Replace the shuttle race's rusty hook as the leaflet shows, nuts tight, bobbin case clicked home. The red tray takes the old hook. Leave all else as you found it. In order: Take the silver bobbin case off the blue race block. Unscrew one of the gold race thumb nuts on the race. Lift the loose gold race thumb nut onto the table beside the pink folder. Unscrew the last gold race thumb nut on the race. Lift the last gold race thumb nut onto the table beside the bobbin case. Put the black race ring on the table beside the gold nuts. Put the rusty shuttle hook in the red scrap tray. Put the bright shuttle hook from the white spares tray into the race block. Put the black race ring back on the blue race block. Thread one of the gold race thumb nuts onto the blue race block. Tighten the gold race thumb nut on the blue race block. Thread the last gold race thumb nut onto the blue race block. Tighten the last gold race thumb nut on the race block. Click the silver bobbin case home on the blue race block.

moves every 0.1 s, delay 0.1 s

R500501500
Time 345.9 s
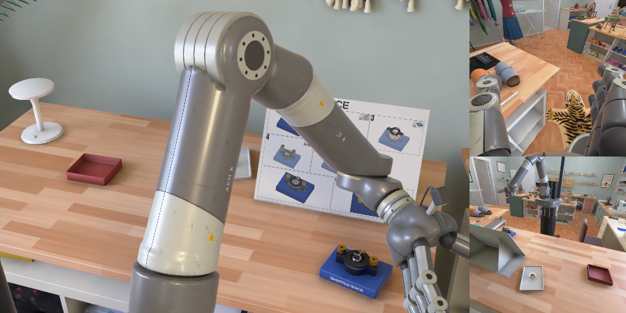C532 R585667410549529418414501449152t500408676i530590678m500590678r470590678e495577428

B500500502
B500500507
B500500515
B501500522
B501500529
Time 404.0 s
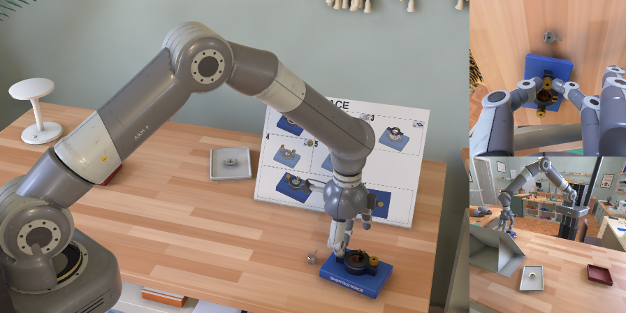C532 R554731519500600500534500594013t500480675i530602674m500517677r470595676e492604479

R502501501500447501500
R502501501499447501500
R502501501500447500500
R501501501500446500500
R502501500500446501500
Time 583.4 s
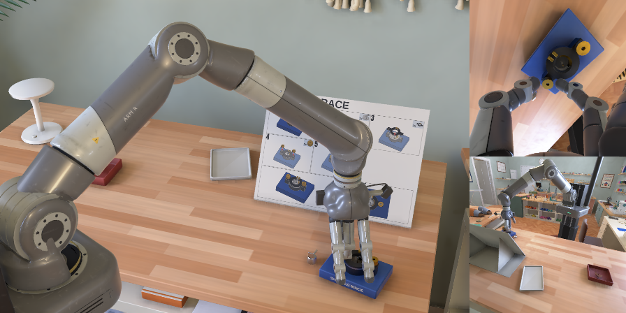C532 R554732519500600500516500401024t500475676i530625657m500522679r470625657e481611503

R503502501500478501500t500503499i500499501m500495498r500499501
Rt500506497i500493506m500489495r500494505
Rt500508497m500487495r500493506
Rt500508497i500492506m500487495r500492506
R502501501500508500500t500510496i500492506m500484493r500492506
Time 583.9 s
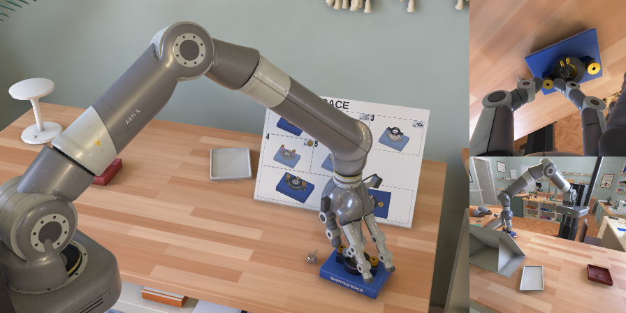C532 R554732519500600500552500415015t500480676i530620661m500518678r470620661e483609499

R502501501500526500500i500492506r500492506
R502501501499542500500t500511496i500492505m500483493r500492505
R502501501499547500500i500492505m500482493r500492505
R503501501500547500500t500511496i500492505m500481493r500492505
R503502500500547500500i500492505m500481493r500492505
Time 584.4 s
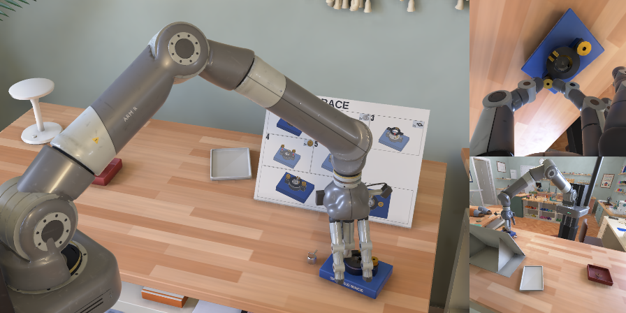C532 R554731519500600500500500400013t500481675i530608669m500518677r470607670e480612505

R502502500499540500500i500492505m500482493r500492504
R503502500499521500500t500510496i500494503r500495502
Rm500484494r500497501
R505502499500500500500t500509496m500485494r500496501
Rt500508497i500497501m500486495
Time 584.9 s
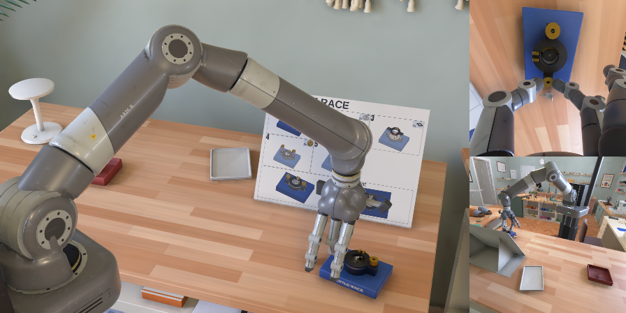C532 R553731519500600500447500415013t500481675i530598675m500517678r470598675e477615510

hold
R505502499499503500500
R505502499499512500500m500486495
R504503499499519500500
R504503499500522500500
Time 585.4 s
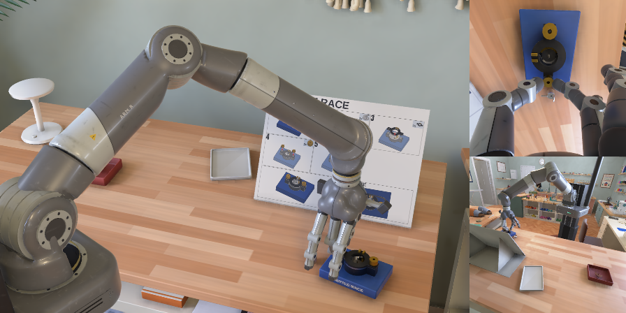C532 R553731519500600500440500420013t500481675i530595676m500518678r470594676e477616511

R503503499500519500500t500507498m500487495
R503503500499510500500
hold
R503503500500500501500m500488495
hold
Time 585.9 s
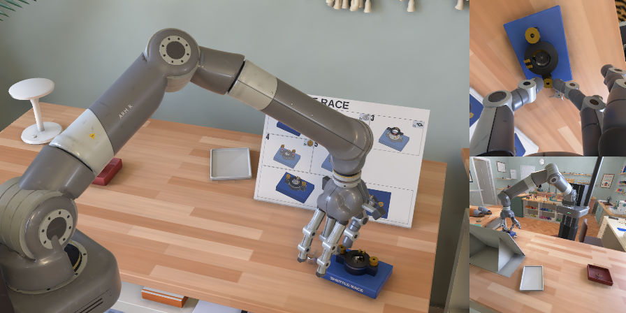C532 R554731519500600500421500439013t500481675i530595676m500518678r470594676e476618514

Rt500506498
Rt500504499m500493498
Rt500501500m500499500
Rt500499500m500501500
Rt500497500m500502500
Rt500496500m500503500
Rt500496500m500504500
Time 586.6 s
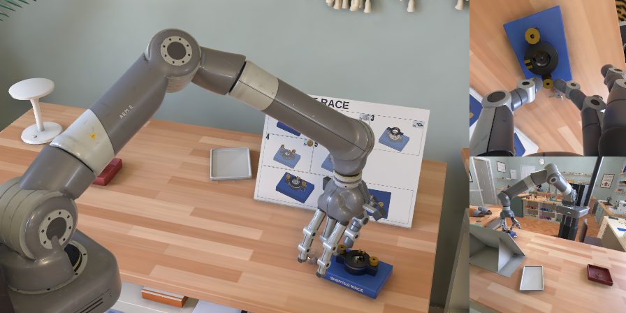C532 R554731519500600500421500439018t500479676i530595676m500520678r470594676e476618513

Ri500504498r500504498
Rt500498500i500516492r500515493
Ri500517491r500522488
Rt500499500i500516490r500519488
R502499501500498500500i500513491r500515489
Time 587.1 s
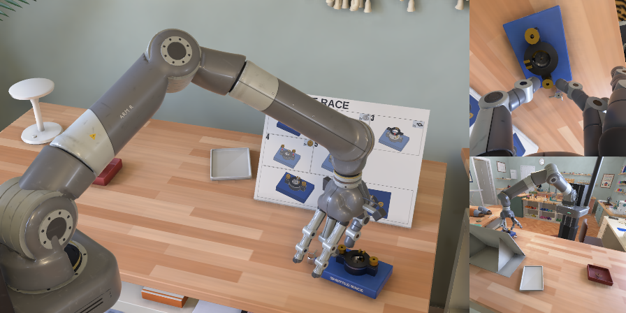C532 R554731519500600500421500439025t500475676i530610669m500523678r470611667e476619513

R501492501500494500500i500512491r500510492
R500487502500486500500t500505500i500509492m500494500r500507494
R498490503500471500500
R496496503500459500500t500505500
R495499504500454499500t500503499i500503497m500495498r500500501
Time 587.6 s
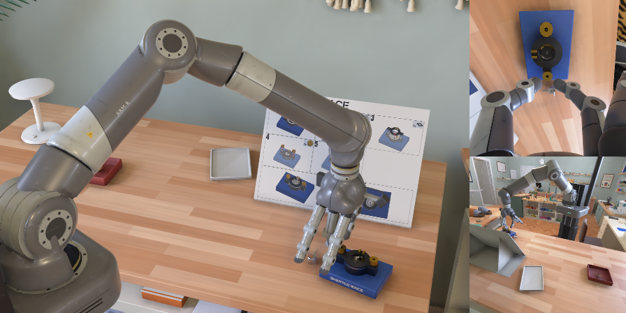C532 R552726519501600501446501416017t500478676i530620661m500519678r470624657e475613511

R495499504501452499500t500502500i500505496m500499500r500501500
R494500504500451499500
R495500504500452499500
R494501504500452499500
R495501504500451499500
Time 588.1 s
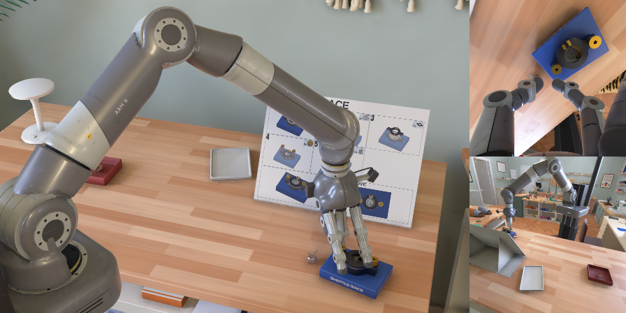C532 R548725521502600502535502406013t500481676i530623659m500517678r470625657e476603502

R495502504500452498500i500502498
R495502504500452498500
R494502503500452498500
R494502503499452498500
R494502504499452497500i500503497
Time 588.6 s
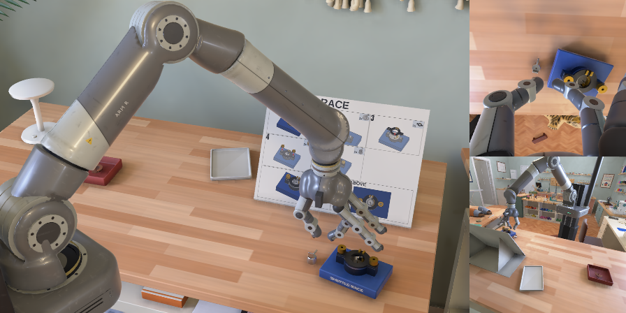C532 R544725523503600505596498473013t500481676i530622659m500517678r470625657e478596491

R494503504499452497500
R495504503499452497500
R495507503499453498500
R495510503499455498500
R496514503499462497500
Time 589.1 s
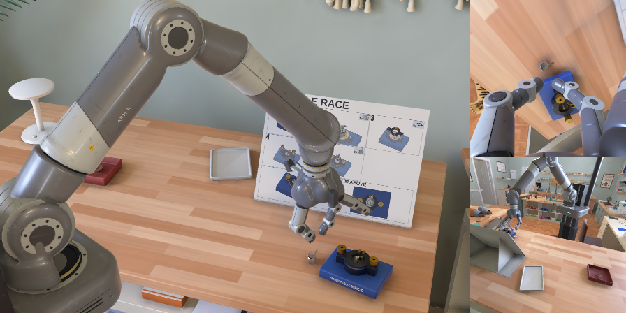C532 R539727525504600507579492561013t500481676i530622659m500517678r470625657e480592482

R498517502499476498500
R500517501499489500500
hold
R502504500500500500500
R502501500500500500500
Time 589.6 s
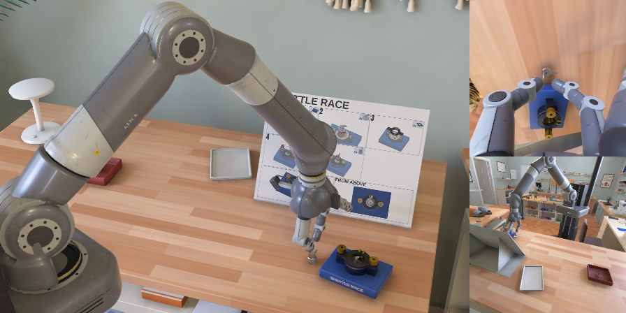C532 R538733526505600507555491583013t500481676i530622659m500517678r470625657e484595479

R502502500
hold
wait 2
R502503499
R502503499
hold
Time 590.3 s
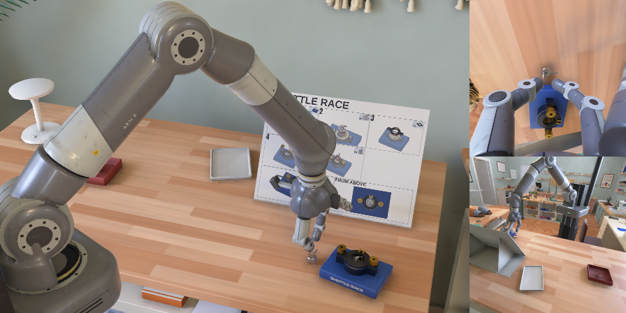C532 R538733526505600507555491583013t500481676i530622659m500517678r470625657e484595479

hold
R501511499
R500519498
R500520499
R501516500
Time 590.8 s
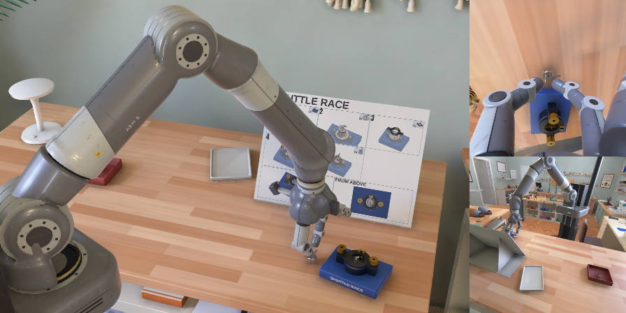C532 R537737525505600507555491583013t500481676i530622659m500517678r470625656e486597479

R501510500
R502505500
hold
Rt500504500i500502498m500495500
Rt500505500
Rt500505500m500494500
